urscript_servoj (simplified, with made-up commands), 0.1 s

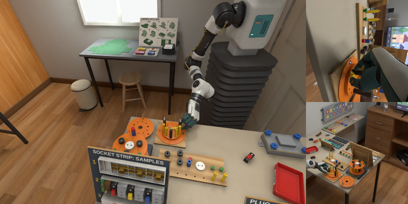R joints -16 20 111 -20 -51 -7, 388 -416 46, 15 -68 -72, 98 22 0, 10, tips 15 30 125, 15 64 126, 6 44 75, -9 40 66, -21 40 59. Torso joints 387. Base. Camera 938 -551 685, -76 -2 -65, 0 100 -4
servoj([-0.2794, 0.3489, 1.9347, -0.3541, -0.8967, -0.1308])
rq_move(230)
set_thumb([0.015, 0.030, 0.125])
set_index([0.015, 0.064, 0.126])
set_middle([0.006, 0.044, 0.075])
set_ring([-0.009, 0.040, 0.066])
set_little([-0.021, 0.040, 0.059])
set_torso([0.387])
set_base([0.000, 0.000, 0.0000])

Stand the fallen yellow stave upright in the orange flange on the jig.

servoj([-0.2774, 0.3468, 1.9071, -0.3625, -0.8722, -0.1202])
set_little([-0.022, 0.040, 0.058])
set_base([0.000, 0.000, 0.0001])
